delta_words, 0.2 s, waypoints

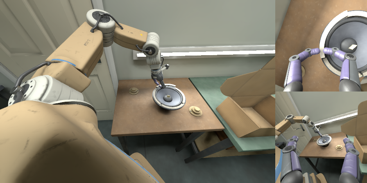R 367 169 25, -32 7 94, 89 36 28, 126, tips 0 -74 146, 0 74 147. L 147 423 478, 29 94 18, 51 1 -86, 7, tips 0 13 131, 0 -10 131. Base. Head 47 45. Camera 523, 0 71 71, 100 0 0

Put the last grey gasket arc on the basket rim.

R right 0 tipaway 0 L up 1 tipaway 0 close 7t500497498i500504498 B500500500
